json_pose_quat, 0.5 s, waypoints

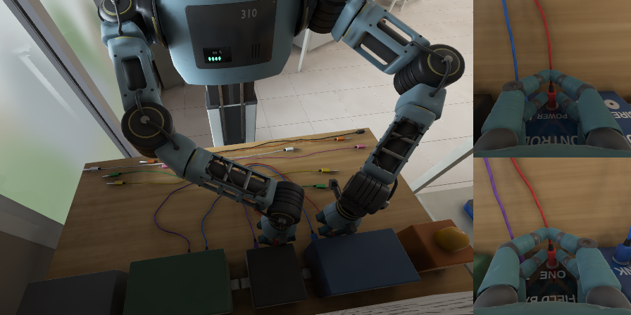R 474 57 47, 0 0 -100, 6 100 0, 0, tips 19 -10 129, 19 -1 129, -19 11 130, -19 -13 130. L 475 219 48, 0 0 -100, 4 100 0, 0, tips 18 2 131, 19 -7 132, -19 -12 130, -19 11 130. Base. Camera 642 -50 674, -59 5 -81, 13 99 -4
{"right": {"position": [0.474, 0.057, 0.047], "rotation": [0.000, -0.031, -1.000, -0.001], "gripper": 0.000, "thumb": [0.019, -0.010, 0.129], "index": [0.019, -0.001, 0.129], "middle": [-0.019, 0.011, 0.130], "ring": [-0.019, -0.013, 0.130]}, "left": {"position": [0.475, 0.219, 0.048], "rotation": [0.002, -0.019, -1.000, 0.001], "gripper": 0.000, "thumb": [0.018, 0.002, 0.131], "index": [0.019, -0.007, 0.132], "middle": [-0.019, -0.012, 0.130], "ring": [-0.019, 0.011, 0.130]}, "base": [0.000, 0.000, 0.000]}

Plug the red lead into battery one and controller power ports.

{"right": {"position": [0.465, 0.057, 0.065], "gripper": 0.038, "thumb": [0.019, -0.027, 0.131], "index": [0.019, 0.027, 0.131], "middle": [-0.019, 0.030, 0.131], "ring": [-0.019, -0.030, 0.131]}, "left": {"position": [0.471, 0.220, 0.061], "rotation": [0.001, -0.019, -1.000, 0.001], "gripper": 0.038, "thumb": [0.019, 0.027, 0.131], "index": [0.019, -0.027, 0.131], "middle": [-0.019, -0.029, 0.131], "ring": [-0.019, 0.029, 0.131]}}
